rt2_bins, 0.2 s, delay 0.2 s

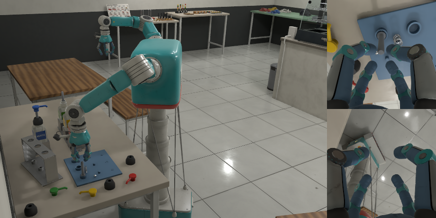R 399 -423 297, -1 0 -100, -93 -36 1, 49, tips 0 -31 123, 31 0 123, 0 31 123, -31 0 123. L 261 598 106, -1 1 -100, 92 -40 -1, 24, tips 0 18 123, 19 0 123, 0 -19 123, -18 0 123. Base. Camera -155 1731 825, 7 -92 -39, -100 -8 2

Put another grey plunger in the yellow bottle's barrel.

0 128 128 128 128 128 128 156 128 128 128 128 128 128 128 128 128 128 128 128 128 128 124 128 128 128 234 128 125 128 125 128 128 128 130 128 130 128 128 128 128 128
